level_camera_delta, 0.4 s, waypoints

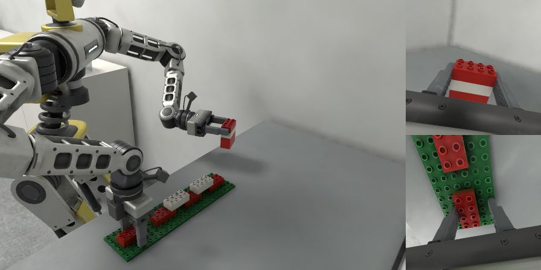R -155 546 554, 1 100 0, 75 -1 -66, 50. L 86 445 924, 94 0 -34, -34 0 -94, 63. Base. Camera 570, 1 46 89, 100 -1 0

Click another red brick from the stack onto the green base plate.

R517468525500498500501 L500500500500500500490 B500500500
